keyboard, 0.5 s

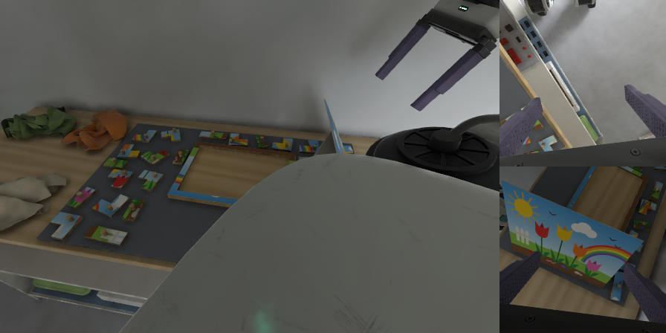R 330 235 490, -47 88 -5, -15 -3 99, 128. L -351 271 41, 0 100 0, -51 0 -86, 128. Base. Head -60 44. Camera 572, 0 70 72, 100 0 0

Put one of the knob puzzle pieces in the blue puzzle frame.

R> d4 f7 s3 k1 e1 j1
